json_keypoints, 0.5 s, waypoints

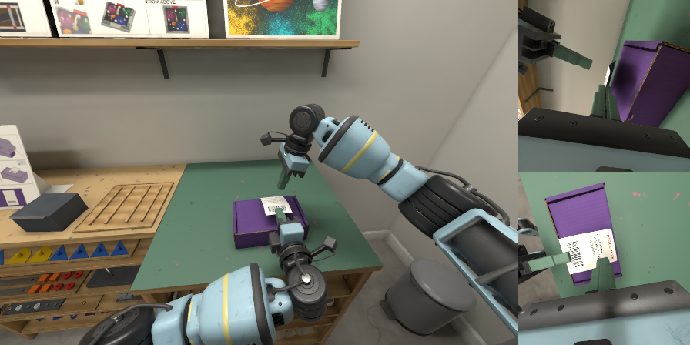R 616 -177 150, 6 22 -97, 100 -7 5, 0. L 541 -149 110, 99 -7 -8, -8 0 -100, 0. Base. Head -12 34. Camera 209 -19 486, 81 -17 -56, -21 -98 0
{"right": {"points": [609.0, -204.0, 266.8, 606.3, -176.6, 149.6, 626.2, -178.1, 150.5]}, "left": {"points": [422.0, -140.5, 120.3, 540.5, -148.6, 100.2, 542.2, -148.5, 120.2]}, "base": [0.0, 0.0, 0.000], "head": [-0.211, 0.590]}

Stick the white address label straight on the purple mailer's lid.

{"right": {"points": [618.6, -185.9, 229.6, 615.2, -157.3, 112.7, 635.4, -158.9, 113.5]}, "left": {"points": [418.9, -140.1, 108.1, 537.3, -148.3, 87.5, 539.1, -148.2, 108.6]}, "base": [-0.1, 0.0, 0.000], "head": [-0.210, 0.590]}
